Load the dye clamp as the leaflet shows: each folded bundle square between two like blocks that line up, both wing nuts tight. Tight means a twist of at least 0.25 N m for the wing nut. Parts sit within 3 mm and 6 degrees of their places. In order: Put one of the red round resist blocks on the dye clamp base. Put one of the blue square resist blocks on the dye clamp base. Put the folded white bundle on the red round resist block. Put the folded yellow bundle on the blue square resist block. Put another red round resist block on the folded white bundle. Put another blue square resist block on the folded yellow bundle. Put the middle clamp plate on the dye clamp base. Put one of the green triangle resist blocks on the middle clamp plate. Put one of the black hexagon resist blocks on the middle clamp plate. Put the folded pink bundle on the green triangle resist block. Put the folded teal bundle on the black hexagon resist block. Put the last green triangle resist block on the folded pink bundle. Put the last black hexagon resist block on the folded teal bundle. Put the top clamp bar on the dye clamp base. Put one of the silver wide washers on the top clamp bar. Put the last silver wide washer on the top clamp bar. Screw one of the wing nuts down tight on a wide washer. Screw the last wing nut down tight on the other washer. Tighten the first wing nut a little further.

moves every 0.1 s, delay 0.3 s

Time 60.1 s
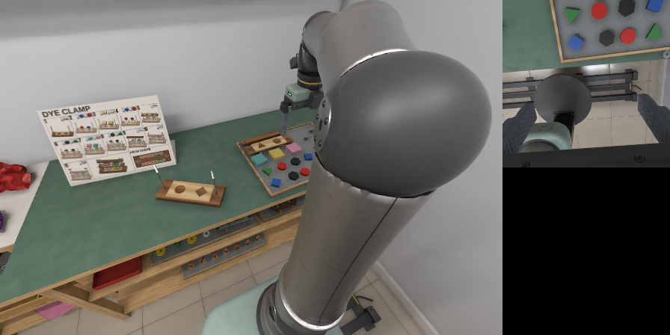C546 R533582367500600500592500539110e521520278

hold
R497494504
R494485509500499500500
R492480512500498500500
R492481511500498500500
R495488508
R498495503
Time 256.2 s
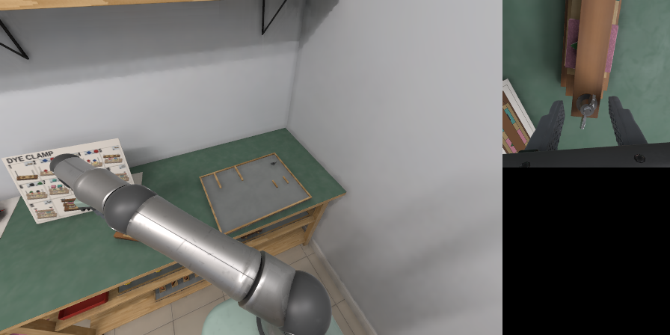C546 R363660349503600498516497401047e437585303

R500500501499444500500
R500500500499443500500
R500500500500443501500
R500499500500444501500
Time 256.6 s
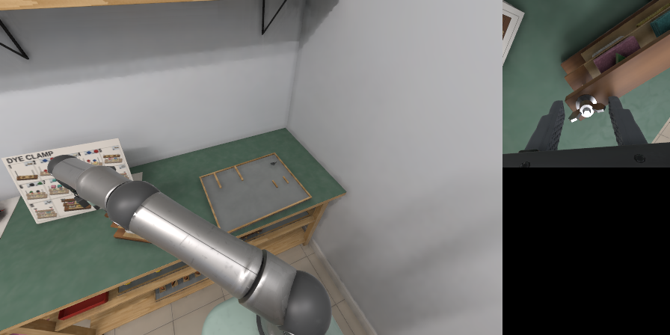C546 R363660349503600500586497448047e438584304

R500499501499444500500
R499501500499444500500
R499501499500444500500
R500500499500444500500
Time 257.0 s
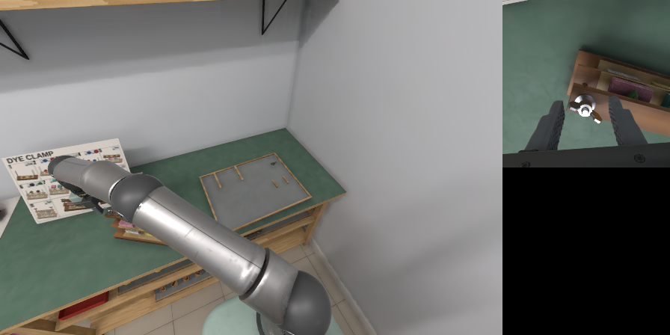C546 R363660349501600502594498533047e440581307

R500499500500443500500
R500499501500443500500
R500500500499444499500
R500501499499444499500
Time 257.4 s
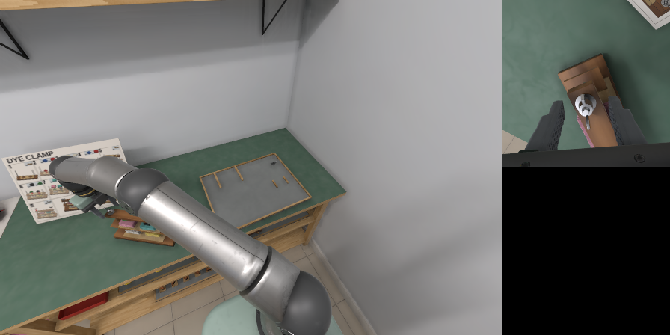C546 R362660349500600502536498593047e442580310

R500500500500444500500
R500499500500444500500
R500500500500444500500
R500501500500444500500
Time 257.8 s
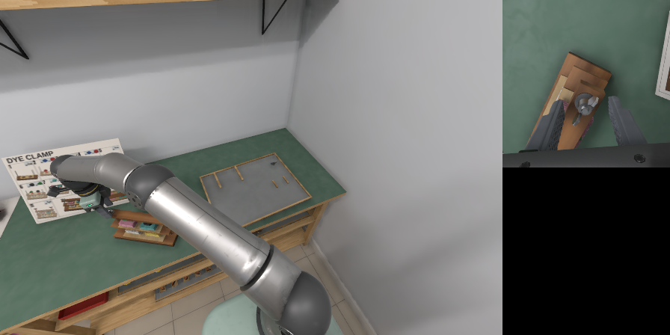C546 R362660349499600500451499587047e444581314

R500500499500444500500
R500500500500443499500
R500500500500443499500
R500500500500444500500
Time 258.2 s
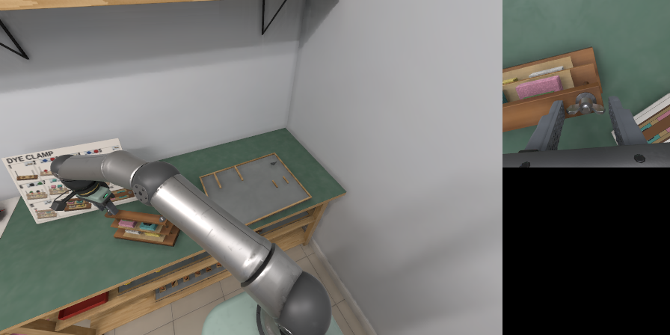C546 R362660349499600500402499519047e445582317

R500499500500444500500
R500500500500457500500
R500500500500480500500
R500500500
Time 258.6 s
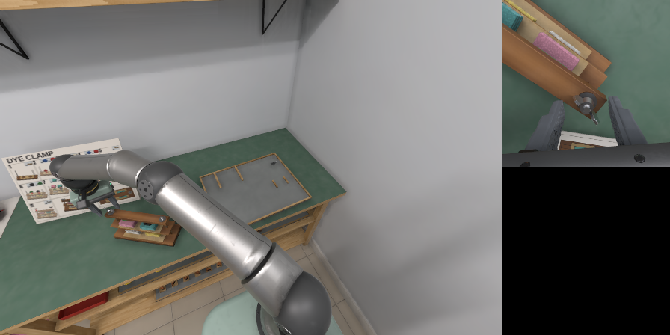C546 R362660349500600500423500437047e446584319

hold
hold
hold
R500500500500500500460
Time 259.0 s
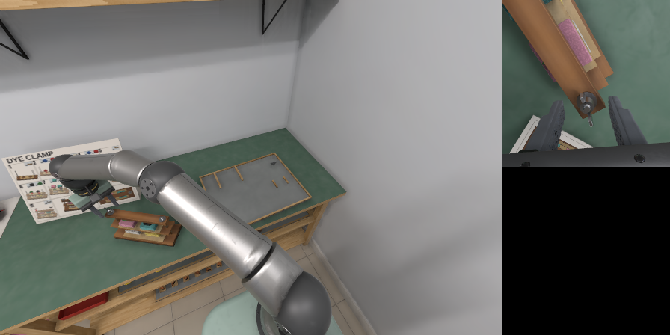C546 R362660349500600500444500417047e446585320

R500500500500500500460
R500500500500500500471
hold
R501500500500504500500
R501500500500524500500
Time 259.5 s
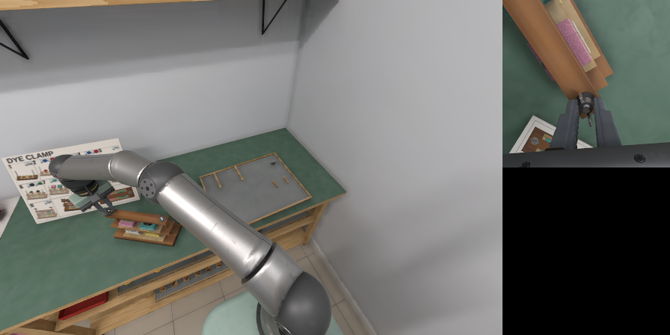C546 R362660349500600500444500417014e446585320

R501500500500546500500
R500500500500555500500
R500500500500557500500
R500500500500557500500
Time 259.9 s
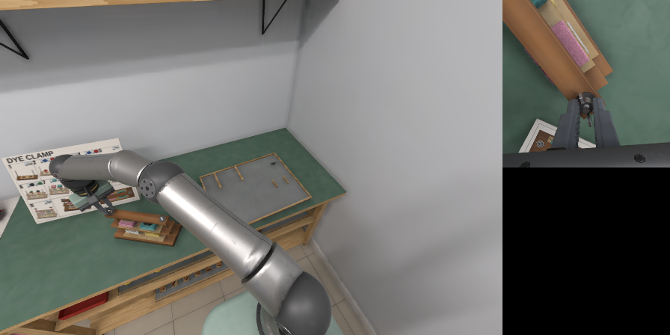C546 R362660349500600500431500427014e447585320

R500500500500556500500
R500500500500556500500
R500500500500557500500
R500500500500557499500
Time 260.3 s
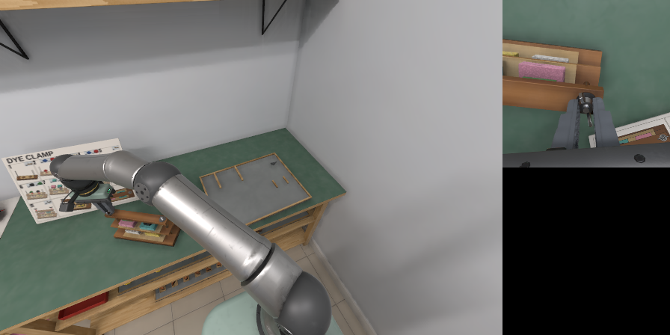C546 R362660349500600500400500505014e445583317

R499500500500556499500
R499500500500556500500
R499500500501556500500
R499500500501556500500
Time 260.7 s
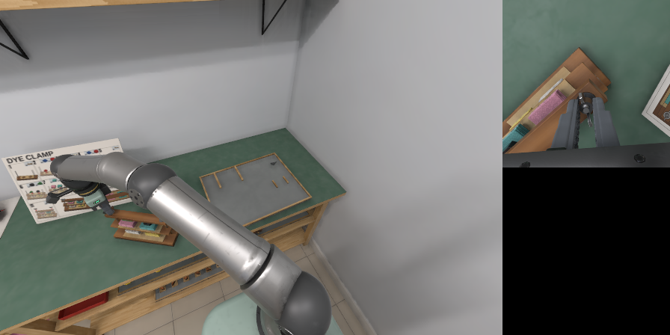C546 R363660349500600500440500580014e444582314

R499500501500557501500
R499500501500557501500
R499500501501556500500
R499500501501556500500
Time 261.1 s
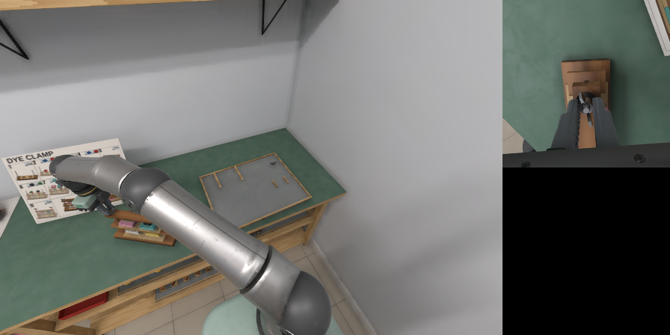C546 R363660349500600500522500598014e442581311

R499500501500557500500
R500500501500557500500
R500500501501556500500
R500500501501556500500
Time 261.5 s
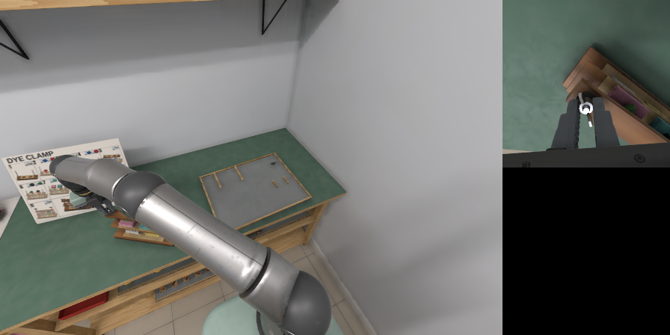C546 R362660349500600500589500546014e441581308

R500500501500557500500
R500500501500557500500
R500500501501556500500
R501500501501556499500
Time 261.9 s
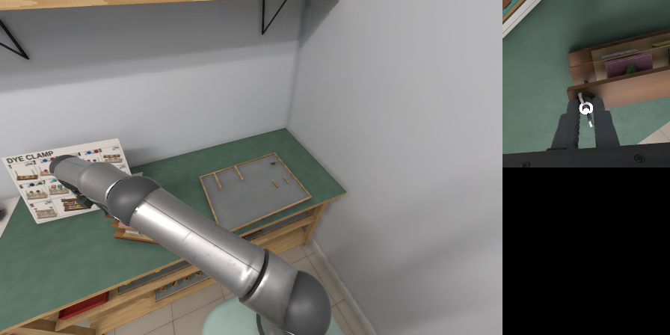C546 R362660349500600500592500461014e439581305

R501500501500556500500
R501500501500557500500
R501500501500553499500
R501500501500532499500
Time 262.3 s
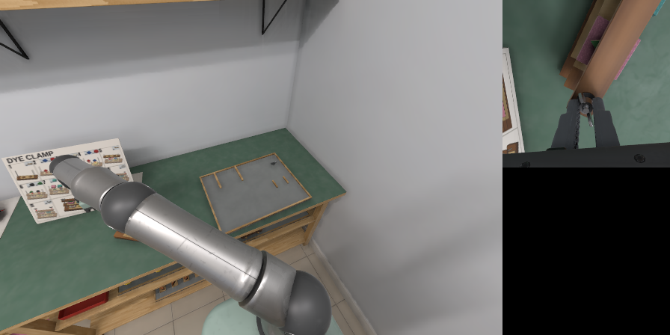C546 R362660349500600500530500404014e437582302

R501500500501511500500
hold
hold
R501500500500499499533
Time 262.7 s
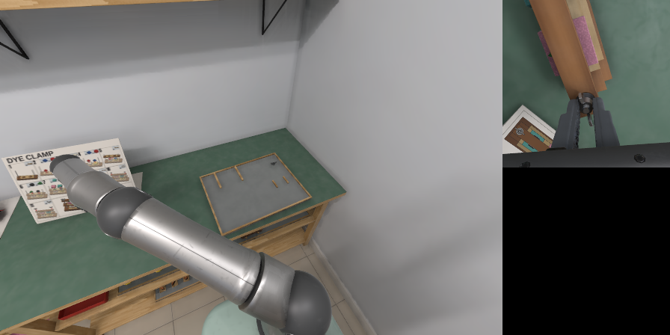C546 R362660349500600499462500407014e436583300

hold
hold
hold
R500501500500496500500
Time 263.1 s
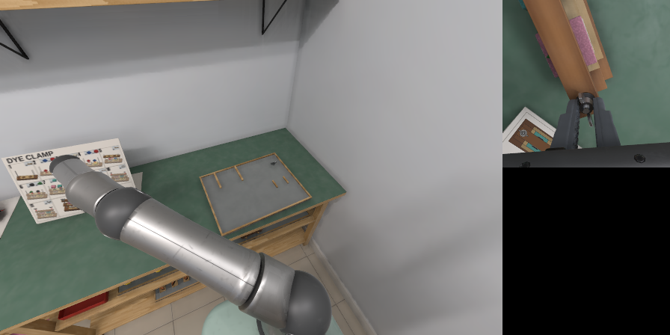C546 R362660349500600500458500409028e436583299

R500501500500476500500
R500500500500454500500
R500499500499445500500
R500499500499444500500
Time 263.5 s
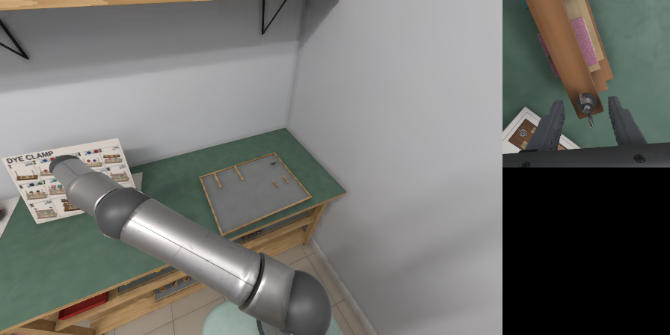C546 R362660349500600500461500408047e436583299

R500500500500444500500
R500500500500443500500
R500500500500443500500
R500500500500444500500
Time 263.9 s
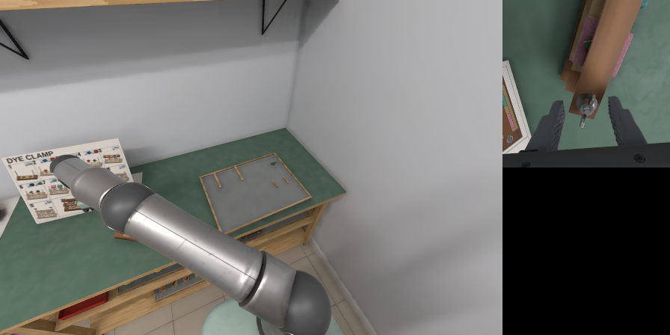C546 R362660349500600500537500407047e437582302

R500500500500444500500
R500500500500444500500
R500500500500444500500
R500500499500444500500
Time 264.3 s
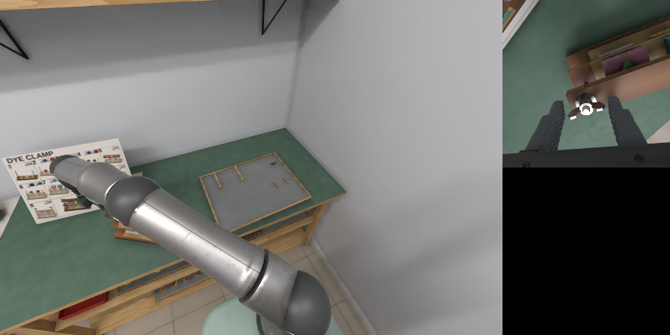C546 R363660349500600500595500469047e439581305

R500500500500444500500
R500500500500444499500
R500500500500444499500
R500500500500443500500
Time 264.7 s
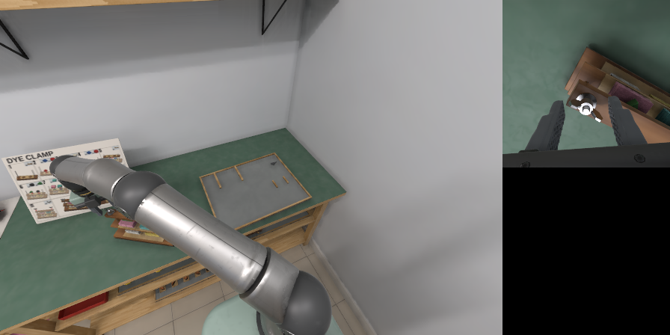C546 R363660349500600500585500552047e441580308

R500500500500443500500
R500500500500444500500
R500501500500444500500
R501500500500444500500
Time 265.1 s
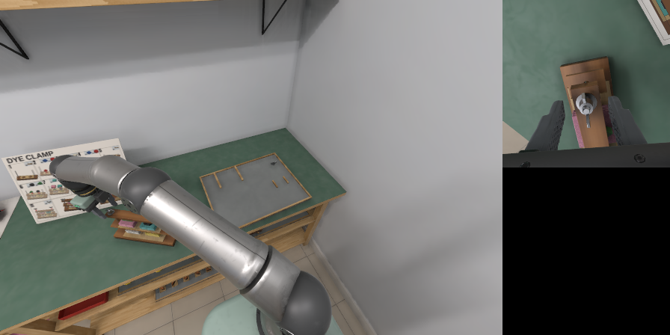C546 R362660349500600500525500597047e443581312

R500500500500444500500
R500500500500444500500
R500500500500443500500
R500500500500443500500
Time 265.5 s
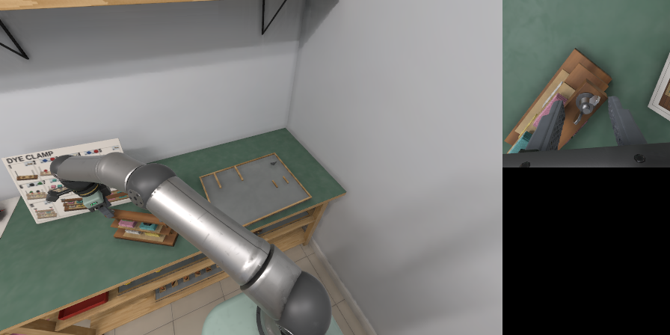C546 R363660349500600500434500575047e444581315

R500500500500444500500
R500500500500444500500
R500500500500444500500
R500500500500448500500
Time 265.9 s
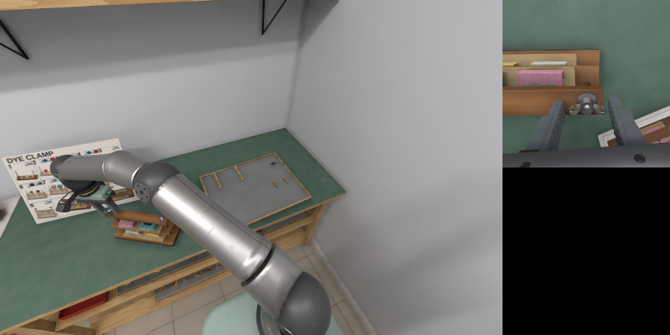C546 R363660349500600500400500497047e446583318

R500500500500468500500
R500500500500489500500
hold
hold
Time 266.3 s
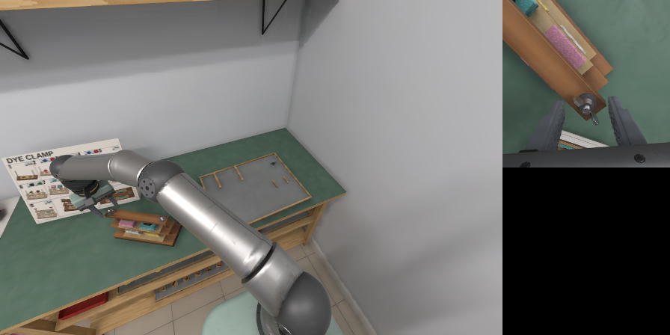C546 R363660349500600500436500423047e447584320

R500500500500500500460
R500500500500500500460
R500500500500501500460
hold
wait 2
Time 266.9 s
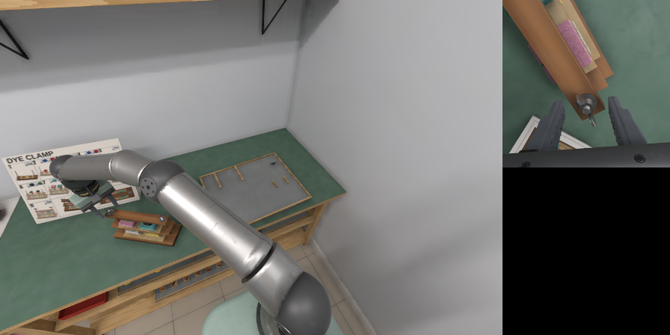C546 R363660349500600500444500417047e447585321

R500500500500500500477
hold
R500500500500504500500
R500500500500524500500
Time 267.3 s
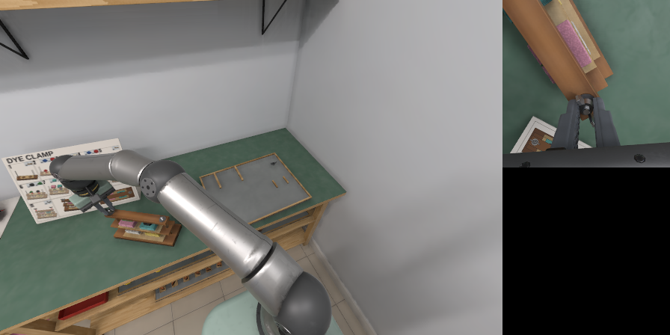C546 R363660349500600500443500418014e447585321

R500500500500545500500
R500500500500554500500
R500500500500556500500
R500500500500557500500
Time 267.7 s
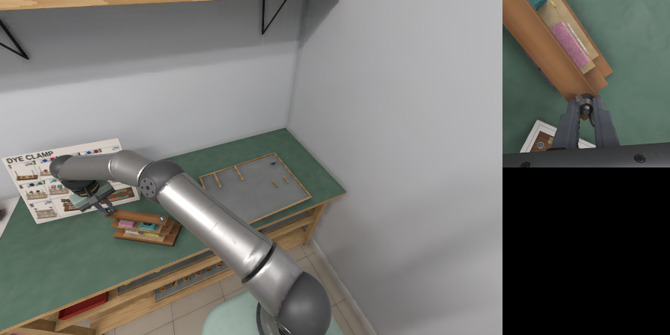C546 R363660349500600500431500428014e447584320

R500500501500557500500
R500500501500556500500
R501500501500556499500
R501500500500557499500
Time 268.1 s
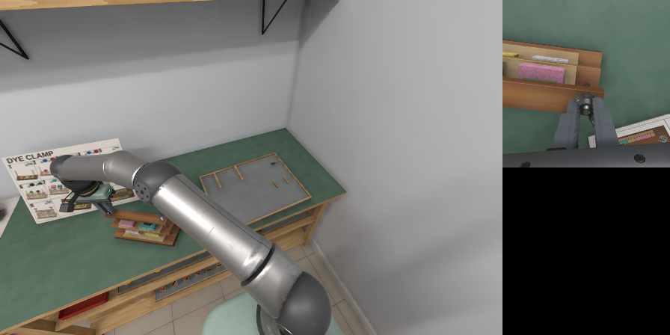C546 R362660348500600500400500505014e446583317

R501500500501557499500
R501500500500556499500
R501500500500556500500
R501500500500556500500
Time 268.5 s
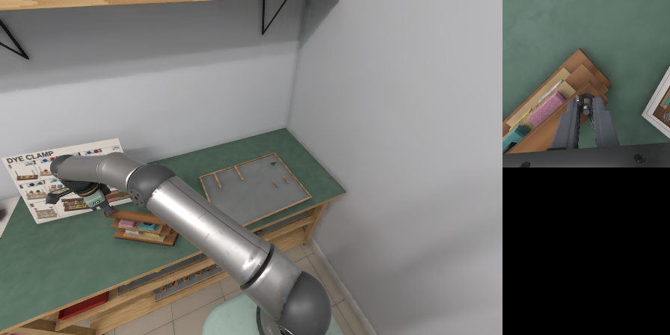C546 R362660349499600500440500580014e444581314

R501500500500556499500
R501500500500557499500
R501500500500557500500
R501500500500556500500
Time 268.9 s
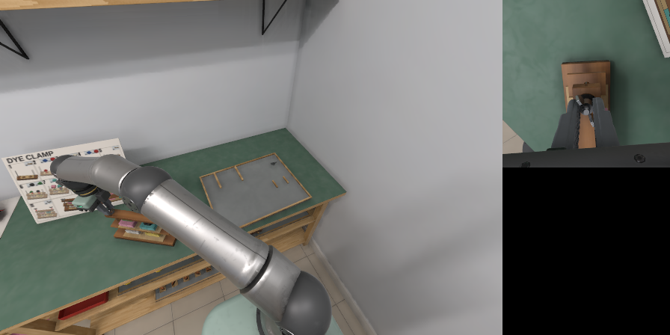C546 R362660349499600500522500598013e442580311

R501500500500556500500
R501500499500557500500
R501500499500557500500
R501500499499556500500
